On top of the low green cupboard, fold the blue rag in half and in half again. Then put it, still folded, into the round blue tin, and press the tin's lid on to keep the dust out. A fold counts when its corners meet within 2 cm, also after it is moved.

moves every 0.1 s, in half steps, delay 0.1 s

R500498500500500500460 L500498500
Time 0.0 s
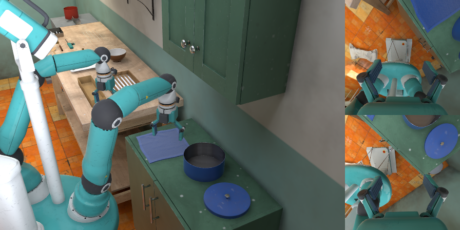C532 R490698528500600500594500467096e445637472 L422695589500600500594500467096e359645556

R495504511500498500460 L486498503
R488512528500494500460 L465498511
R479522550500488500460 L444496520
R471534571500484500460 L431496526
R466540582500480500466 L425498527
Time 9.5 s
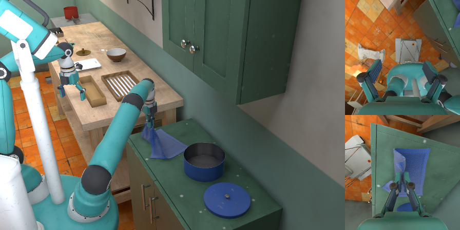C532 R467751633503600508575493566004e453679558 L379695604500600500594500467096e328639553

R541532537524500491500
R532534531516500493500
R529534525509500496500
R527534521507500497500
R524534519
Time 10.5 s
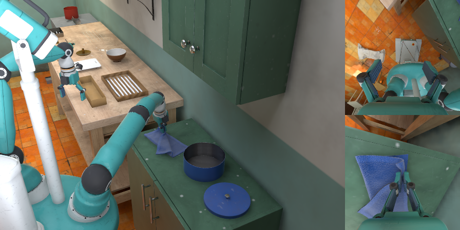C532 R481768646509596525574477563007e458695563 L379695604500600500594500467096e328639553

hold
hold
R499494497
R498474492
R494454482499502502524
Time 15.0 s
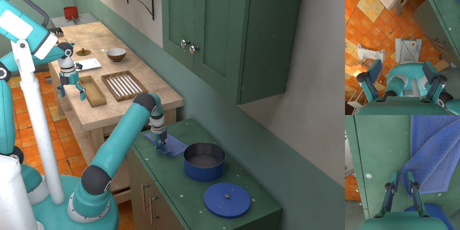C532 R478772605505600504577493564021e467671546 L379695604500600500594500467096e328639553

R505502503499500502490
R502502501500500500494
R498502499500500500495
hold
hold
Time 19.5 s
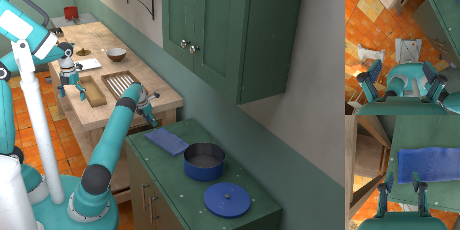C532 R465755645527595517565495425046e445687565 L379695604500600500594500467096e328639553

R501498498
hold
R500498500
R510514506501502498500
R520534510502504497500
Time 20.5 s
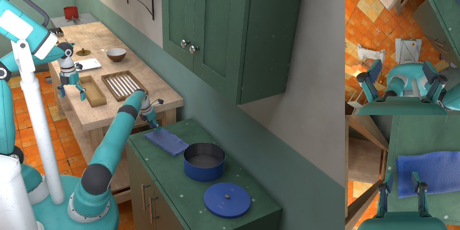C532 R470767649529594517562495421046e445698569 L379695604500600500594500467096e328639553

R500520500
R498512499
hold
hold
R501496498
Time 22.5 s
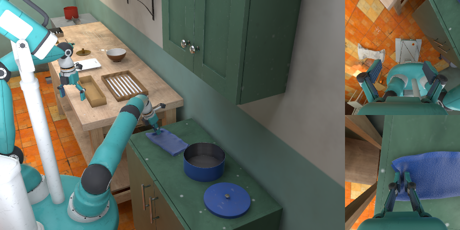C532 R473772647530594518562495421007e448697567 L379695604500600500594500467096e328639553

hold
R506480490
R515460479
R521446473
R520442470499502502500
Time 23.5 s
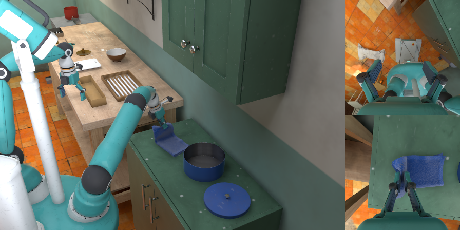C532 R483753633528594520562498421007e457677556 L379695604500600500594500467096e328639553

R525472466502498504500
R514484481
hold
hold
hold
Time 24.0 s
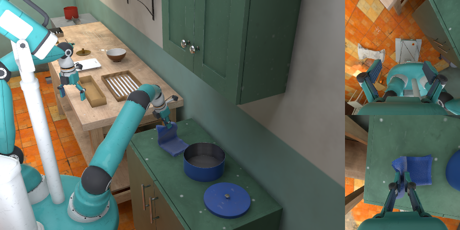C532 R488749628526594521563500422007e461670548 L379695604500600500594500467096e328639553

hold
R515504483509500505500
R531514468516500512500
R540518457520500517500
R540520457523498516500
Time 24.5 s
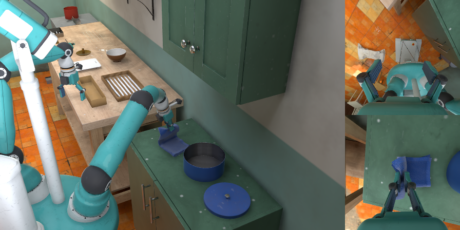C532 R492751623521594528562509422007e465668544 L379695604500600500594500467096e328639553

R536524461518498513500
R530528467513500510500
R524530472
R520532475
R516532477
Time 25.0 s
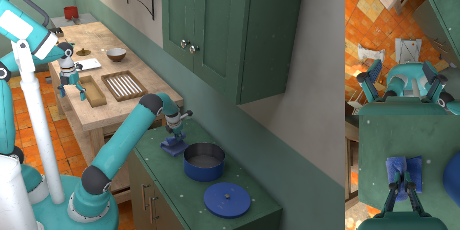C532 R501759614512591539561524425007e474666535 L379695604500600500594500467096e328639553

R514530481500500500519
R510518487
hold
hold
R498496499
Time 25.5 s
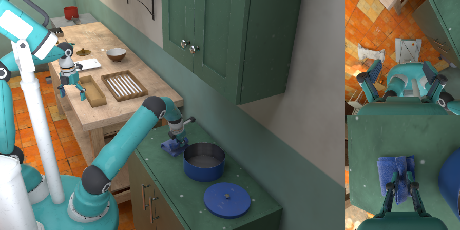C532 R504765611512591539561524425024e477668534 L379695604500600500594500467096e328639553

hold
R499492497
R496474491
R492454483497500501540
R487450490486498503540
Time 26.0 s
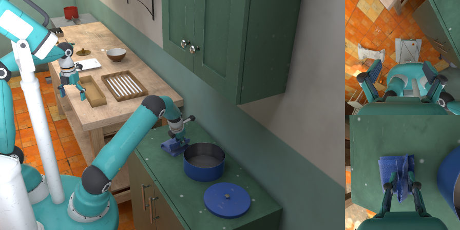C532 R503762610512591539561524425026e476667533 L379695604500600500594500467096e328639553

R484458504474496508540
R480470521463496510540
R480478530457496513540
R479482527460496511539
R483486520469496509500
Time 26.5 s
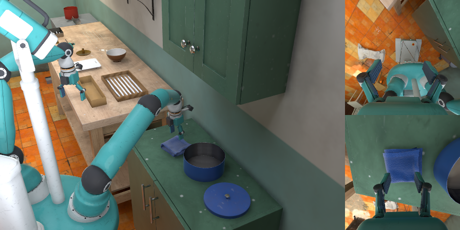C532 R499753614503599511562507422065e472670541 L379695604500600500594500467096e328639553

R489492510482498506500
hold
hold
hold
R505522496500498500500
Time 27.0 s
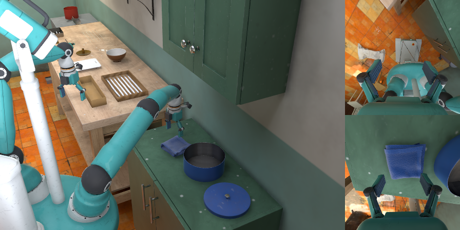C532 R496751616500600500564500423084e469680550 L379695604500600500594500467096e328639553

R510548495500496500500
R512562491498494499500
R510560492498494499500
R506550494500496500500
R503538495
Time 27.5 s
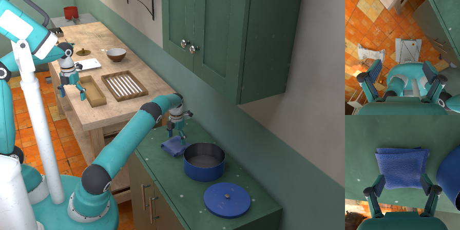C532 R499764614500600499566499425084e472685551 L379695604500600500594500467096e328639553

R502530497
R501526498
R500514500
R500502500
hold
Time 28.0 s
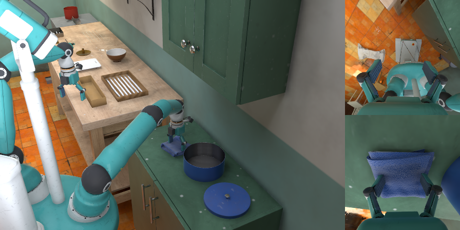C532 R499772614500600500567500426084e473689552 L379695604500600500594500467096e328639553

hold
R500500500500498500500
hold
R500500500500500500490
hold
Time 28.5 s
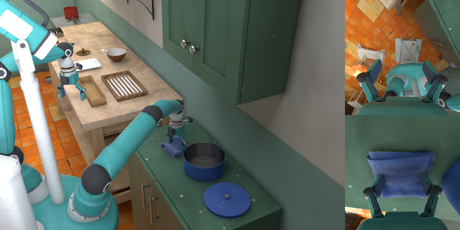C532 R499772614500600500568500426084e473689552 L379695604500600500594500467096e328639553

R499498497500500500490
hold
R500498500500500500490
R500500500500500500490
R498500499500500500490
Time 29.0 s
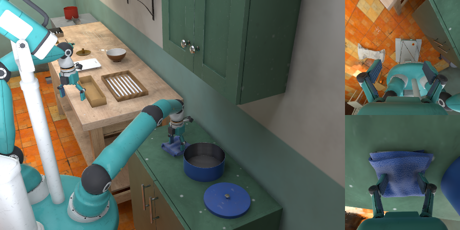C532 R499772614500600500567500426069e473689552 L379695604500600500594500467096e328639553

R499502497500500500490
R499504497498500499490
R499504497498500499490
R499504497500500500490
R501504498500500500490
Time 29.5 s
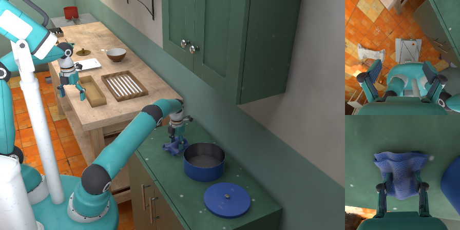C532 R499771614500600501567500426048e473688552 L379695604500600500594500467096e328639553

R499506497497500501490
R499508497497500501490
R499508497498500499490
R499506497500500500490
R499506497499500502490
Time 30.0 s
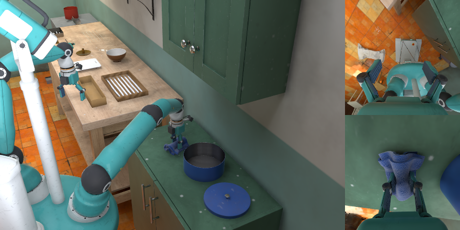C532 R499771614501600501567500426028e473688552 L379695604500600500594500467096e328639553

hold
R499508497498500499490
R499506497498500499490
R499506497497500501490
R498506499497500501490
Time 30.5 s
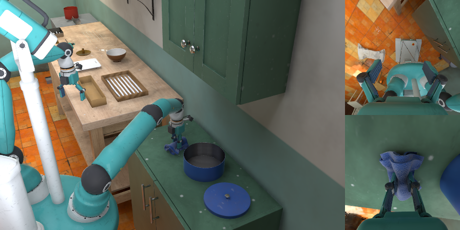C532 R499770614500600500567500426020e473688551 L379695604500600500594500467096e328639553

R498506499500500500490
R499506497500500500490
R499506497500500500490
R499506497497500501490
hold
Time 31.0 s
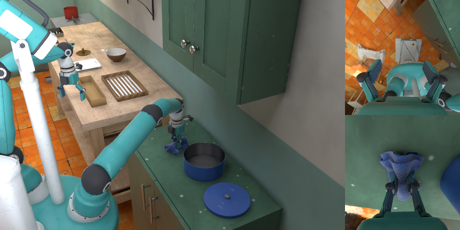C532 R499770614500600501567500426019e473688551 L379695604500600500594500467096e328639553

hold
R499506497500498500500
hold
hold
R500494500500500500500
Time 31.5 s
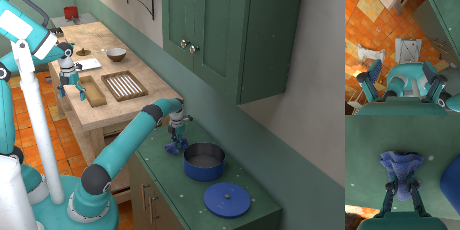C532 R499770614500600501568500426019e473688552 L379695604500600500594500467096e328639553

R501474498
R499454497
R498434496497500501500
R498420499
R498414499
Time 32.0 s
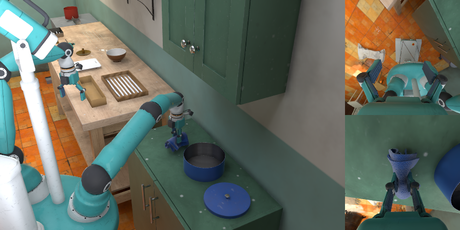C532 R499760614500600500568500426018e472684550 L379695604500600500594500467096e328639553

R502416497
R511422486
R520428470
R538448448
R553472432
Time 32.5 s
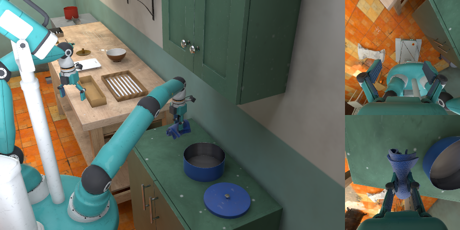C532 R503739610500600500568500426018e470676546 L379695604500600500594500467096e328639553

R561488423
R562496421
R561498420
R561498420
R561498423
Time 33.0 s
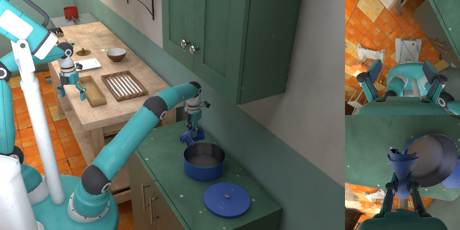C532 R519737589500600500568500426018e478668532 L379695604500600500594500467096e328639553

R558498428
R545498441
R532496459
R515496479
R504496493
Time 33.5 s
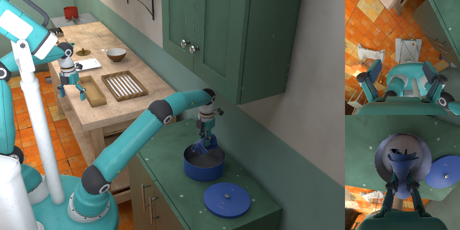C532 R532737573500600500568500426018e483666523 L379695604500600500594500467096e328639553

hold
hold
hold
hold
R498524499
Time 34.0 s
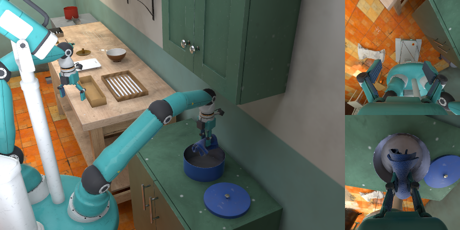C532 R532737573500600499568499426018e483666522 L379695604500600500594500467096e328639553

R498550499
R498566499
R499570502
R497566501503500499500
R498558499
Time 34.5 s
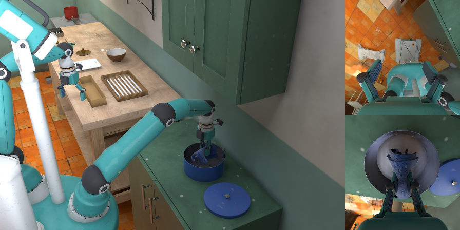C532 R532753574500600499568500426018e485670523 L379695604500600500594500467096e328639553

R499548497
R498542499
R498538499
R500532500500500500526
R500518500
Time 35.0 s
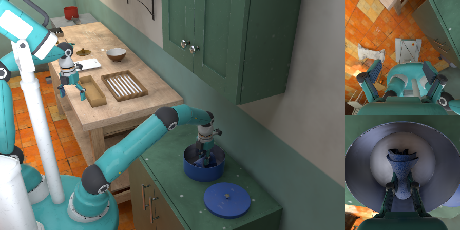C532 R531766573500600500567500426018e488675525 L379695604500600500594500467096e328639553

R500504500
hold
hold
hold
R501496498500500500525
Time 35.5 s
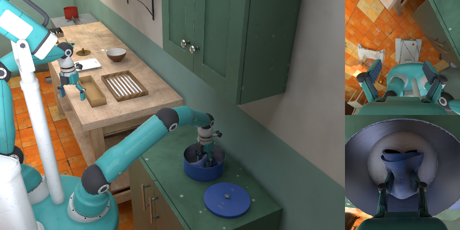C532 R531768574500600500567500426045e489676526 L379695604500600500594500467096e328639553

R501490498
R501482498
R498476499
R498470499
R497452498
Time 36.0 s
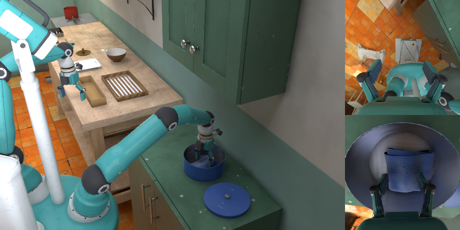C532 R531765573500600500567500426070e488675525 L379695604500600500594500467096e328639553

R497432498
R498418496
R498416496
R498430496
R497448498
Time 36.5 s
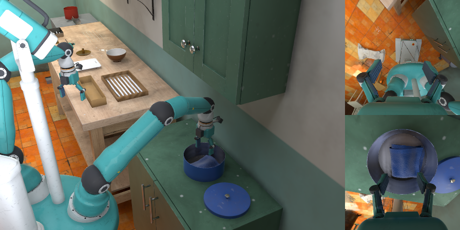C532 R531745573500600500567500426070e484668522 L379695604500600500594500467096e328639553

R498470499
hold
hold
hold
hold
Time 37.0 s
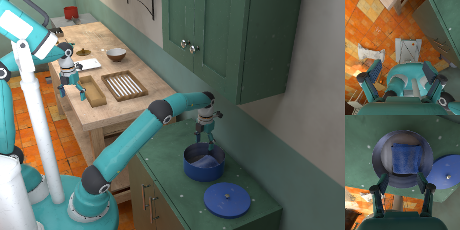C532 R531740573500600500567500426070e483665521 L379695604500600500594500467096e328639553

hold
R511498474500500500472
R522500445
R532500421
R537498408
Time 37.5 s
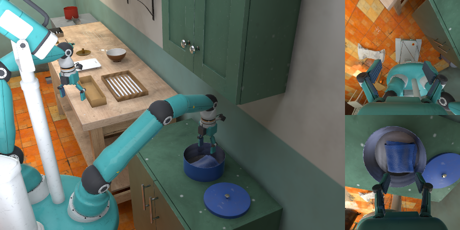C532 R534741565500600500567500426056e484664518 L379695604500600500594500467096e328639553

R539500402
R539502402500498500500
R540506400
R539510402
R538518404
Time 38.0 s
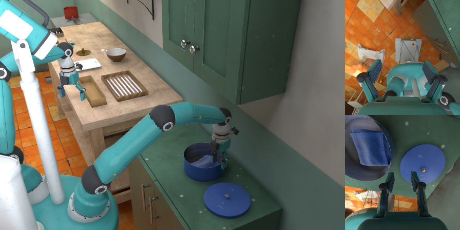C532 R545742539500600501568501427042e486661504 L379695604500600500594500467096e328639553

R536522410
R530520427
R520514449
R509506473
hold
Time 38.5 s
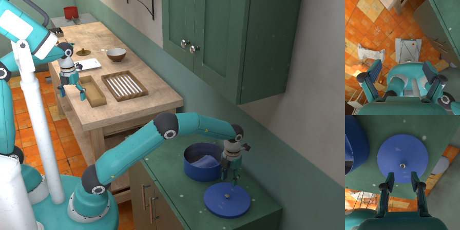C532 R552747520500600501568501427042e489664496 L379695604500600500594500467096e328639553

hold
hold
hold
R497522498
R494548499
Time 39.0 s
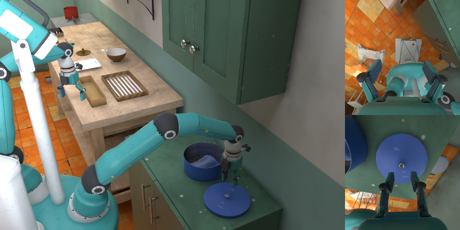C532 R553748519500600500568500427042e490664496 L379695604500600500594500467096e328639553

R494562499
R496560500499502497500
R497550498
R497536498500500500500
R498530499
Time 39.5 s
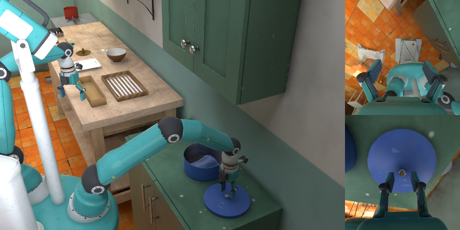C532 R551763519501600500568499426042e493668497 L379695604500600500594500467096e328639553

R500526500
R500516500
hold
hold
R499496497500500500460
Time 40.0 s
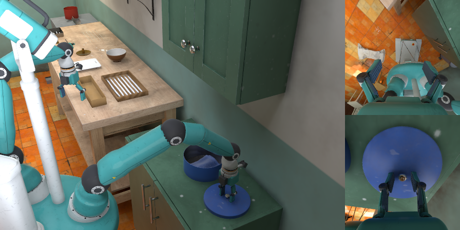C532 R551768519500600500568500426042e495671497 L379695604500600500594500467096e328639553

R499496497500500500460
R500496500500500500460
hold
R500498500500500500463
hold
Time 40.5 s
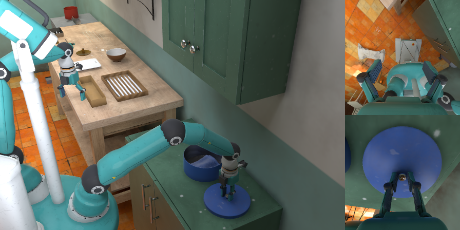C532 R551768519500600500568500426020e495671497 L379695604500600500594500467096e328639553

hold
hold
hold
hold
hold
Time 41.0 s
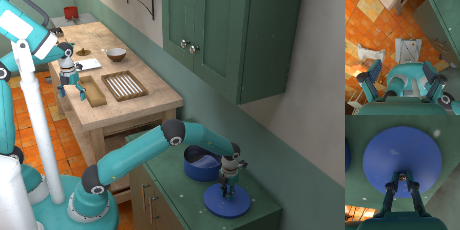C532 R551768519500600500568500426020e495671497 L379695604500600500594500467096e328639553

hold
R498500499
hold
hold
R500474500
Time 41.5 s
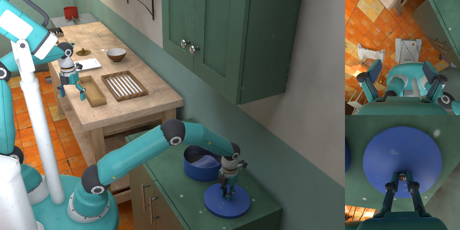C532 R551768519500600500568500426020e495671497 L379695604500600500594500467096e328639553

R500446500
R500422500
R498412499
R498408503
R495414511
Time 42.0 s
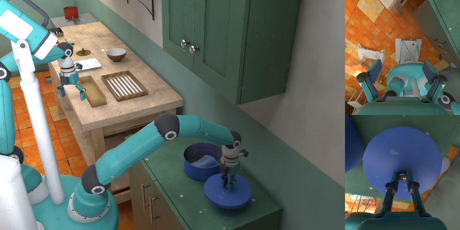C532 R551751519500600500568500426020e490665496 L379695604500600500594500467096e328639553

R487436537
R478458564
R472480581
R468496588
R468504588
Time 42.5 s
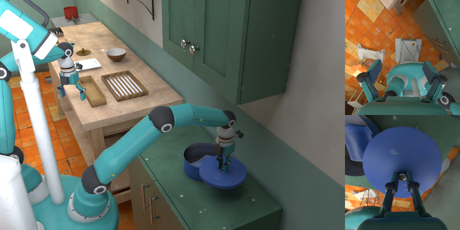C532 R546739534500600499568499426020e485660500 L379695604500600500594500467096e328639553

R467504588
R466502590
R466502590
R469502586
R469502582
